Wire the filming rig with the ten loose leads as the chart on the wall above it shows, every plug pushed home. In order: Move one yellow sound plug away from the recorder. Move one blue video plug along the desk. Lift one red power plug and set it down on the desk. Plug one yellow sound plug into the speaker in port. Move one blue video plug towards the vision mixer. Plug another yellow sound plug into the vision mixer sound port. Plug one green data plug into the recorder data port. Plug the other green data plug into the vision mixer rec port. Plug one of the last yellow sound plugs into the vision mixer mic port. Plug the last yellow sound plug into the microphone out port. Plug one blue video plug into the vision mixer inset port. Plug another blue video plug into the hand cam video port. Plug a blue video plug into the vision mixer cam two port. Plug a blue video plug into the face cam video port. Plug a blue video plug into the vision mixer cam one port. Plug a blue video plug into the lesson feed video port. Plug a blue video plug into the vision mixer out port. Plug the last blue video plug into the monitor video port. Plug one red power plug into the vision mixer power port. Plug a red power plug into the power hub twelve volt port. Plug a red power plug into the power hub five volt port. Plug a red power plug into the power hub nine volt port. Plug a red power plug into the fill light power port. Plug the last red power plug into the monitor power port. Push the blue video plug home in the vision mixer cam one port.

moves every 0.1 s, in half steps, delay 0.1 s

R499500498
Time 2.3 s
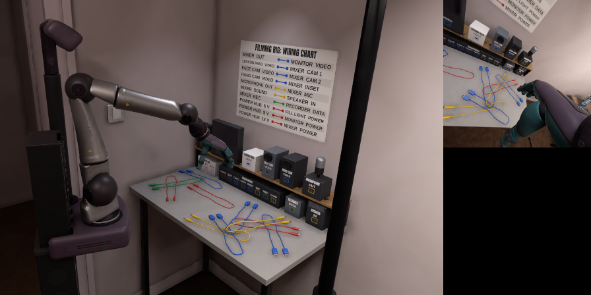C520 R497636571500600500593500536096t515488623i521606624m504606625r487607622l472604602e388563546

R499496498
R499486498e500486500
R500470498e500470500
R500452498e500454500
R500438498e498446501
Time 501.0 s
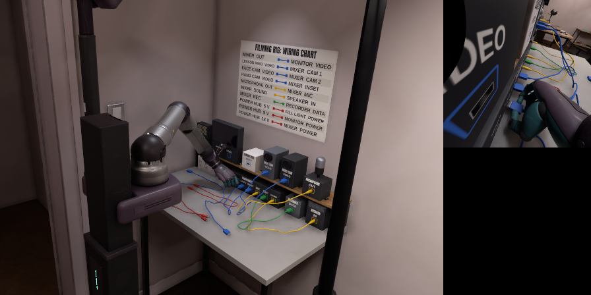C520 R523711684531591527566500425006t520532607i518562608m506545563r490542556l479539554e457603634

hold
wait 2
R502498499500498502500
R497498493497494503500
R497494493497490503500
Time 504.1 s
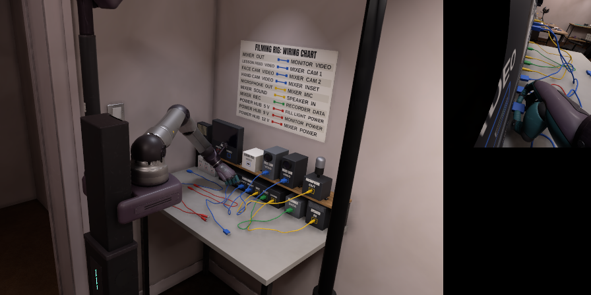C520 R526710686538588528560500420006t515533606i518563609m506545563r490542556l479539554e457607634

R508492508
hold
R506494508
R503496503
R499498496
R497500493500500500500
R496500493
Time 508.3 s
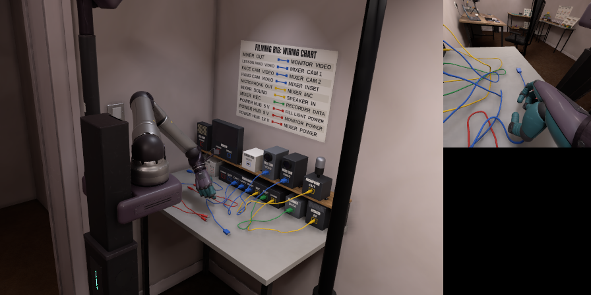C520 R501701629545589498496500400012t517528606i518566608m506544574r490540565l479539559e420595631

R552506356503614507500e632546523
R544512358503606505500e643536513
R532516366503594505500e637526503
R518516389503572503500e610518497
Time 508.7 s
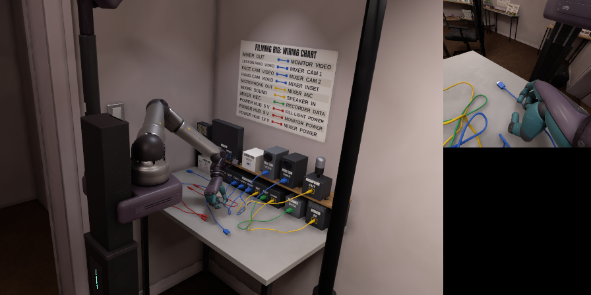C520 R509702606534590475440500420012t517528606i518566608m506544574r490540566l478539560e438603635

R506514415501552502500e581514494
R500510449e548506495
Re528502496
hold
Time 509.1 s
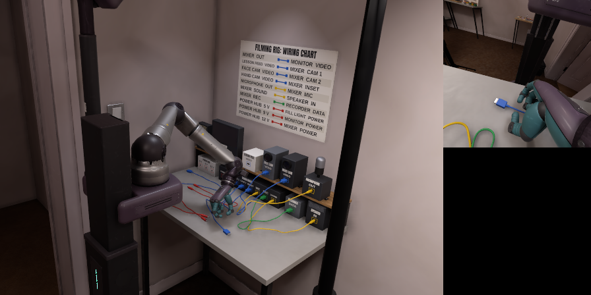C520 R511705591523591466417500445012t517528606i518566608m506544574r490540566l479539560e452605635

R499500494500502500500
hold
hold
hold
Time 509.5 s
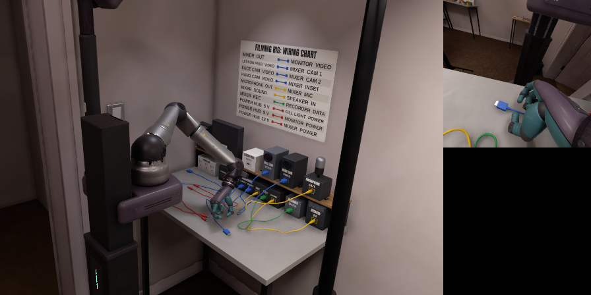C520 R510705590522591465415500447012t517528606i518566608m506544574r490540566l479539560e453604634

R500498498
R501502494t499496500i499504500
R503506488
R505518477
R509528463
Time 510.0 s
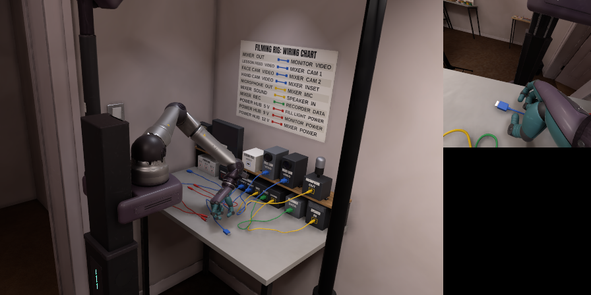C520 R511706589522591465415500447017t517525606i517569608m506544574r490540566l479539560e454605634

R510538457502498500500
R510542457
R508542467
R503538478
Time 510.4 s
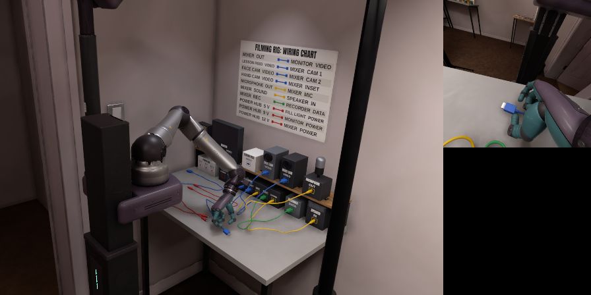C520 R512711583522591466416500446018t517524606i517570608m506544574r490540566l478539560e457608634

R501532488
R501522494
R500514498
R500508498
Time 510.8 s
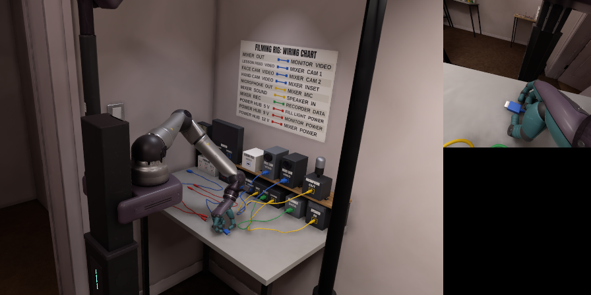C520 R513716582522591466416500446018t517524606i517570608m506544574r490540566l479539560e460612634

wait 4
Rt500499500
hold
hold
hold
R499502498t501505500i501495500
hold
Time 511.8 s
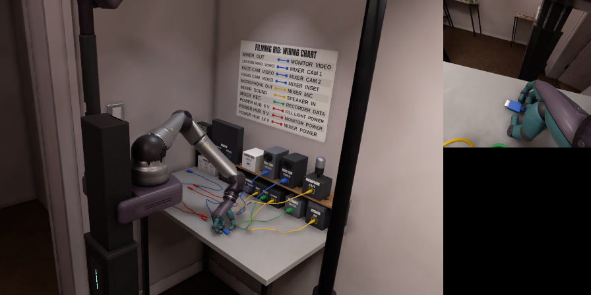C520 R513717582522591466416500446018t517524606i517570608m506544574r490540566l479539560e460613634

Ri501495500
Ri500495500
Ri500495500
R500502498t499502500i500495500
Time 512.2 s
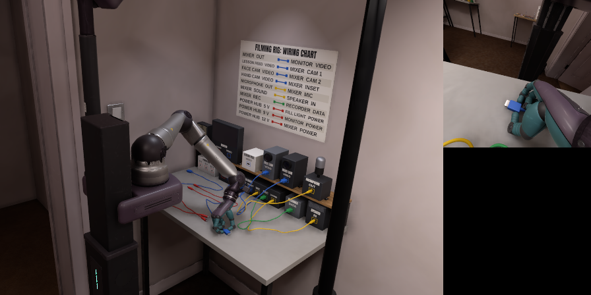C520 R512717582522591466416500446011t518528606i518564608m506544574r490540566l479539560e460613634

Rt500503500i501495500
Rt500504498i501496498
Rt501516493i503486492m500500498r500501498l500500498
Rt503525485i505478483m500500497r500500497l501500497
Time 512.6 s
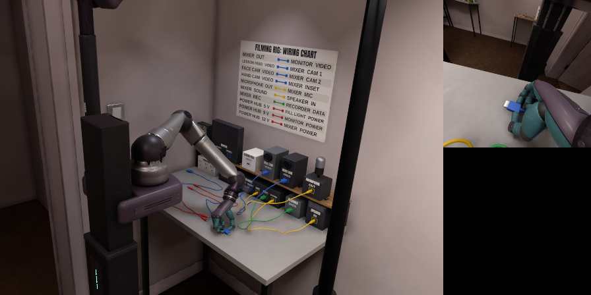C520 R512717582522591466416500446008t518529606i518561608m506544574r490540566l478539560e460613634

Rt503527483i505475480m500500497r500500497
Rt503528482i505473479m500500497r500500497l501501497
Ri506473480m500500497r500500497
Rm500500497l500500498
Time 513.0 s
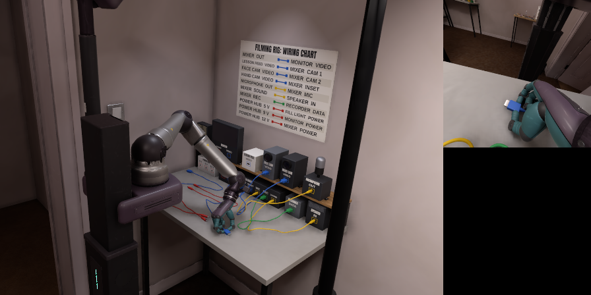C520 R512717582522591466416500446007t519531606i519562608m506544571r490540562l479540556e460613634

Ri506472479m500500497r500501497l500500498
hold
Rm500500497r500501497l500501498
hold
Rm500500497r500501498l500501498
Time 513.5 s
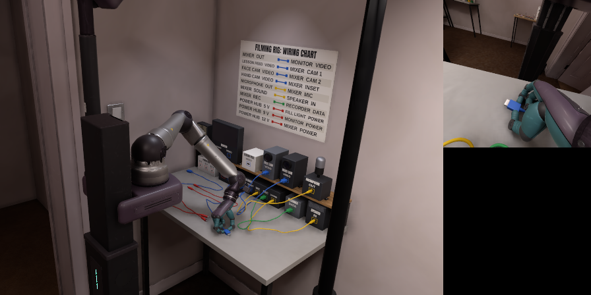C520 R513717582522591466416500446006t519532607i518562608m506544566r490541558l478541553e460613634

Rl502497502
hold
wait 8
R499496498
R499484498500500500500
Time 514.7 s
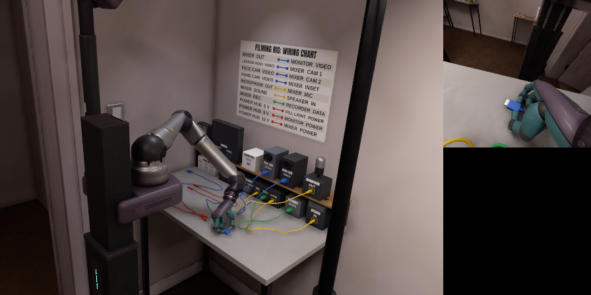C520 R513717582522591466416500446006t519532607i518562608m506544563r490542557l480538554e460613634

R500458502500498502500
R503428507497496503500
R506394518494492507500
R506364528491486510500
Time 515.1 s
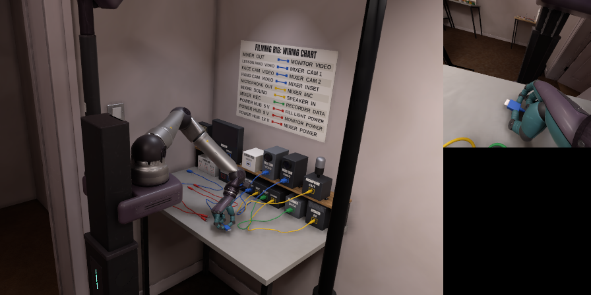C520 R513710583521591466417499445006t519532607i518562608m506544563r490542557l480538554e459609634

R507342539491482514500
R507330547488478516500
R506334555483472519500
R503348564477464519500
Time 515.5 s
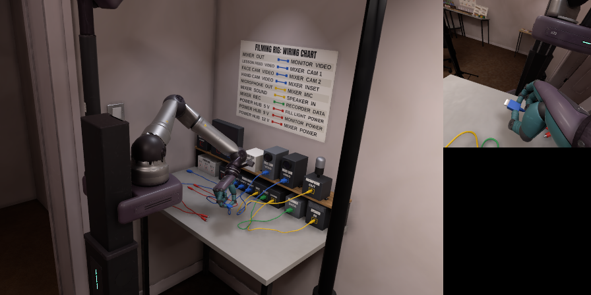C520 R514687589518591463423490437006t519532607i518562608m506544563r490542557l480538554e453596633

R495380581471452520500
R486412595467438519500
R477446608470420514500
R471470616477406509500
